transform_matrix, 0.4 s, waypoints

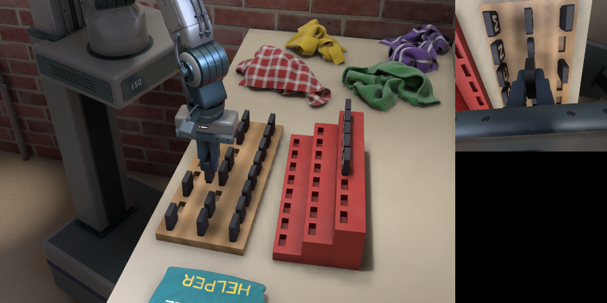R 485 -192 141, 0 0 -100, -93 -37 0, 11. Base. Camera 1021 -840 821, -48 63 -61, 81 59 -3
matrix: 0.373 -0.928 0.001 0.485 -0.928 -0.373 0.000 -0.192 0.000 -0.001 -1.000 0.141; gripper: 0.011
base: 0.000 0.000 0.000

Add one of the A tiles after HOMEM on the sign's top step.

matrix: 0.392 -0.920 -0.001 0.613 -0.920 -0.392 0.001 -0.119 -0.001 0.001 -1.000 0.192; gripper: 0.000
